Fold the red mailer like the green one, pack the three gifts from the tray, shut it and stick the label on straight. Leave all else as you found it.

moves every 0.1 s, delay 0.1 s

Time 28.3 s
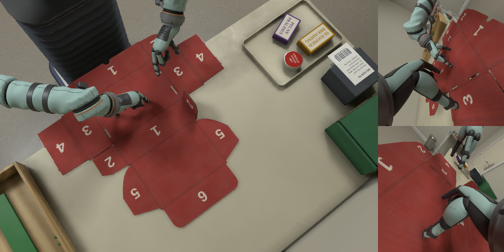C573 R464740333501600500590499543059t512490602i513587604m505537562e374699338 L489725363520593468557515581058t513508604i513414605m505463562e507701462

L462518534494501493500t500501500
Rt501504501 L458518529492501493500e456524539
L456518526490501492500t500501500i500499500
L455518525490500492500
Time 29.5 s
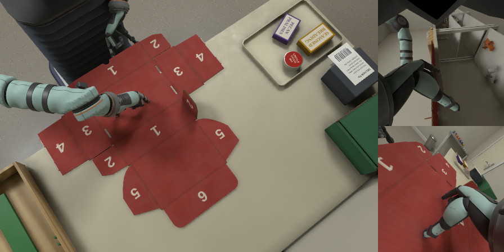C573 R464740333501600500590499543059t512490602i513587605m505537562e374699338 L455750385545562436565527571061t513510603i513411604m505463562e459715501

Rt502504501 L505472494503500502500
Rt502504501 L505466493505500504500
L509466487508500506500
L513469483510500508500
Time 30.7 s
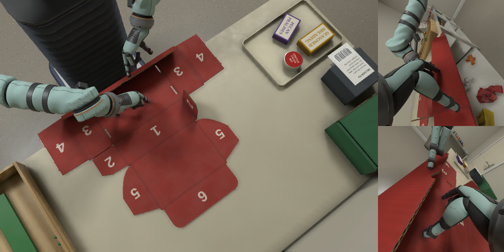C573 R464740333501600500590499544059t513490602i513586605m505537562e374699338 L470730363518595474559511580061t513510603i514411604m505463562e491714460

L503501497503499502500
L495494508502499501500
L489488516503499502500e499501506
L485489521504499502500
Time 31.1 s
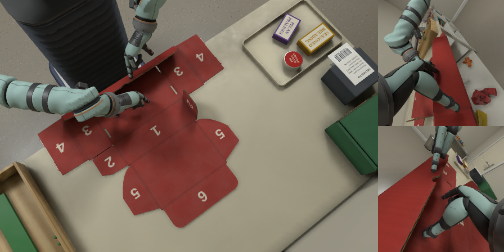C573 R464740333501600500590499544059t513490603i513586605m505537562e374699338 L470729364515597478559509580061t513510603i511412604m505463562e493712457

L483495524504499503500i500497499
L488504528505499503500
L497511531505500503500i501496499
L513511532502503500500i501498499e503495537
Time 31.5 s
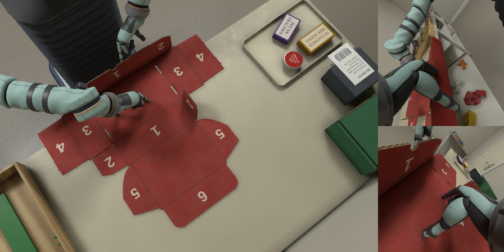C573 R464740333501600500590499544059t513490603i513586605m505537562e374699338 L464729375511598484558506581062t513510603i510410603m505463562e493713463

L528509532498506497500i502501501e507489544
L536508532496507495500e508483546
Ri500488502 L538509532496507494500e507480545
L538508531495507493500i501500500e504478542
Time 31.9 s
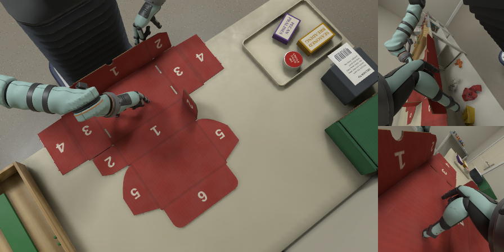C573 R464740333501600500590499544059t513490603i513586605m505537562e374699338 L477733389514597480565507576061t513510603i512411604m505463562e495708482

L536507529495507494500e502479537
L522504518497504496500
L507501505
hold
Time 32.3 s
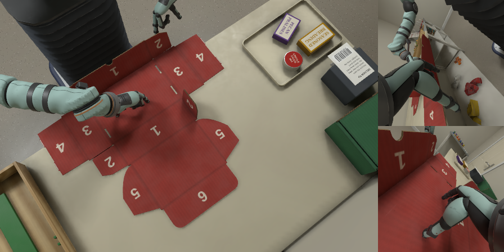C573 R464740333501600500590499544059t513490603i513586604m505537562e374699337 L490736399518594472571507570061t513510603i513411604m505463562e497700497

hold
hold
hold
hold
L508495493503501502500
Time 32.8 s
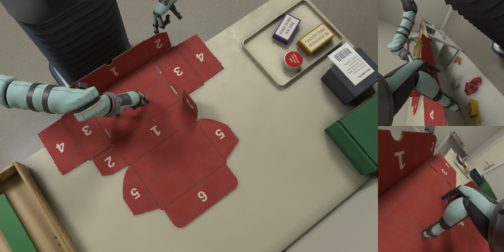C573 R464740333501600500590499544059t513490603i513586604m505537562e374699337 L490736399519594473571506570061t513510603i513411604m505463562e497700497

L518490487505501503500
L519487481505500503500
L515486476505499503500
L509487473504500503500
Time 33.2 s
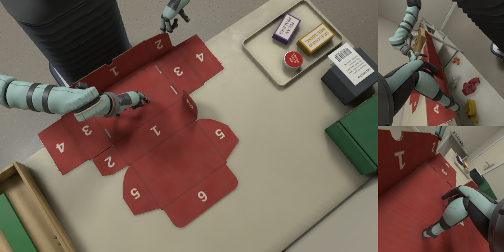C573 R464740333501600500590499544059t513490603i513586604m505537562e374699337 L497732392515597479571504570061t513510603i513411604m505463562e504697489

L504488471504500503500i499500500
L496489471504500503500e509500465
L490491472504500503500
L484494474504500503500
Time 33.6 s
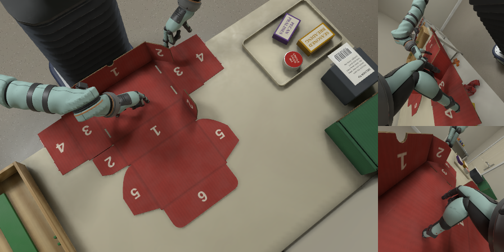C573 R464740333501600500590499544059t513490603i513586604m505537562e374699338 L497728380510598486571503570060t513510603i513412604m505463562e511695474

Rt502504500 L479496478503499503500i499498499
L475498483503499503500
L472501488504500503500i499497499
L471504495504500503500
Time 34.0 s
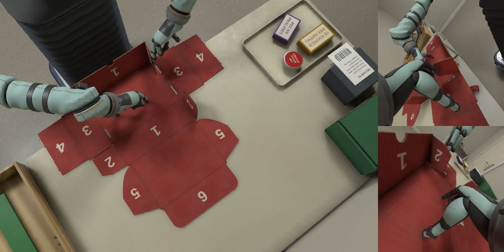C573 R464740333501600500590499544059t513490602i513586604m505537562e374699338 L487727372506599492571502571060t513510603i512413604m505463562e512696462

L471505500503500503500i500497499
L474507506503500503500i501498499e492510498
Ri501488503 L478507509503500503500e493509502
L487504507e496505502
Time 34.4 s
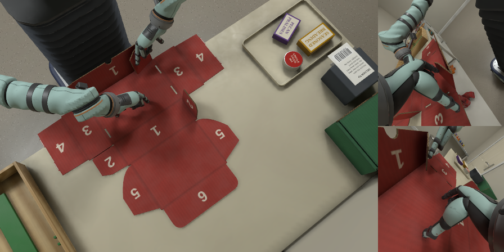C573 R464740333501600500590499544059t513490602i513586604m505537562e374699338 L475730373502600497570501571061t513510603i512411604m505463562e509699458

L497500502501501500500i501498499e499501500
Ri501488502 L512495494499501499500
L526490489496500497500
L534489494495500496500i501496499
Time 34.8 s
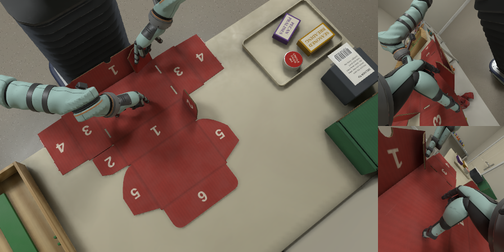C573 R464740333501600500590499544059t513490602i513586605m505537562e374699338 L477730373502600496571501571060t513510603i513413604m505463562e509699458

L536491502495500496500
L534495512495500496500i500498499
L529499521494500496500e499498530
L517505525491500493500e489507538
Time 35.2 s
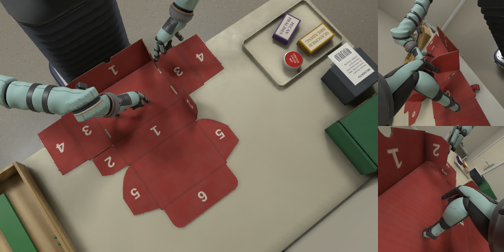C573 R464740333501600500590499544059t513490602i513586604m505537562e374699338 L493727375508599488571503570061t513510603i513412604m505463562e512695464

L505510527488500490500
L499511528486500489500
L498511528485500490500i500497499
L498512527485500490500
